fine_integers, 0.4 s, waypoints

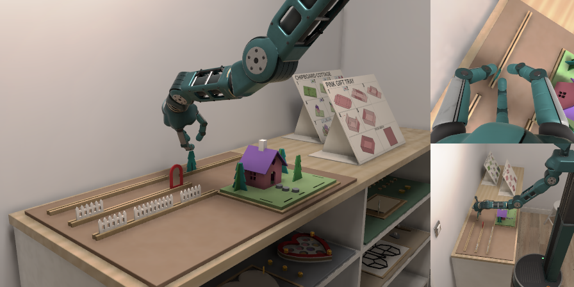R 649 -218 915, 12 -60 -79, -98 6 -19, 24, tips 0 -21 153, 17 10 153, -18 10 152. Base. Camera -107 744 1193, 56 -80 -23, -82 -57 -1
64941,-21761,91526,17818,-20254,7990,2362,0,-2052,15252,1682,971,15252,-1766,1020,15248,0,0,0

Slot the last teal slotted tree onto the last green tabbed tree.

64947,-21764,90216,17822,-20258,7998,2400,0,-2070,15257,1724,965,15265,-1773,1035,15287,1,0,-3
